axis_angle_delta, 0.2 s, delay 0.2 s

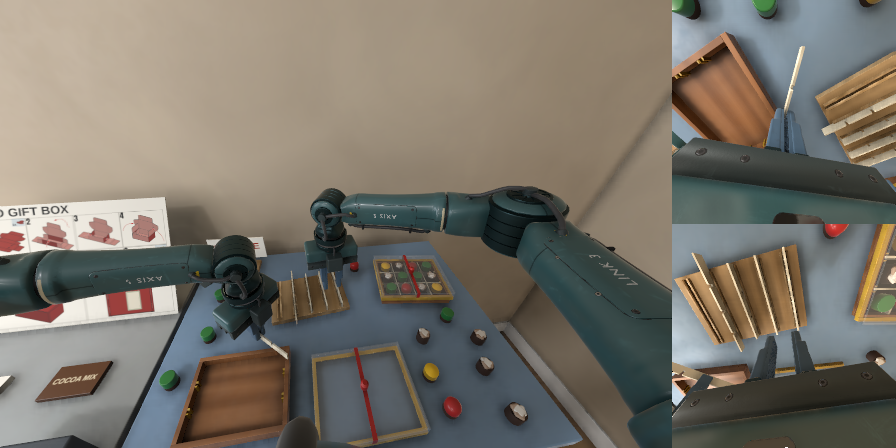R 496 -52 97, -1 -1 -100, 10 -99 1, 22. L 408 116 66, 2 2 -100, 77 -64 0, 2. Base. Camera 117 -12 519, 83 -11 -55, -13 -99 0

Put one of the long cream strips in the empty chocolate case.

right position: 3.0 8.3 -1.6; rotation: 0.25 -0.88 0.40 1.2
left position: -5.2 1.2 0.1; rotation: 0.04 -0.01 1.00 18.4; gripper: 0.0
base: 0.0 0.0 0.0
